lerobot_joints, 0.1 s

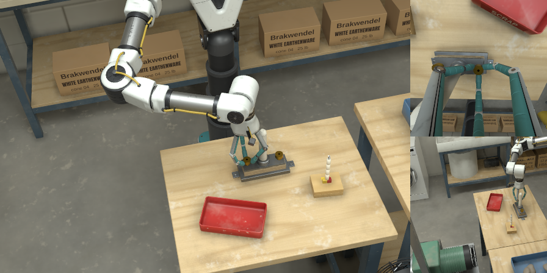R joints 72 33 -82 94 -105 89 3, 499 -63 65, 0 0 -100, -55 -84 0, 20, tips 0 -17 199, 14 8 199, -13 8 199. Torso joints 433. Camera 1693 -390 1519, -67 12 -73, 26 96 -8
{"j1.pos": 72.5, "j2.pos": 32.8, "j3.pos": -82.0, "j4.pos": 93.7, "j5.pos": -105.5, "j6.pos": 89.4, "j7.pos": 3.1, "grip.pos": 11, "thumb_x.pos": 0.0, "thumb_y.pos": -17.3, "thumb_z.pos": 198.8, "index_x.pos": 13.8, "index_y.pos": 8.4, "index_z.pos": 199.3, "middle_x.pos": -13.1, "middle_y.pos": 8.0, "middle_z.pos": 198.7, "t1.pos": 433.5}

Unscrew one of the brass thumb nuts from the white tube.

{"j1.pos": 72.2, "j2.pos": 32.7, "j3.pos": -81.6, "j4.pos": 93.7, "j5.pos": -105.6, "j6.pos": 89.5, "j7.pos": 7.0, "grip.pos": 4, "thumb_x.pos": 0.0, "thumb_y.pos": -16.3, "thumb_z.pos": 198.8, "index_x.pos": 12.8, "index_y.pos": 8.4, "index_z.pos": 199.3, "middle_x.pos": -13.1, "middle_y.pos": 8.0, "middle_z.pos": 199.7, "t1.pos": 433.6}
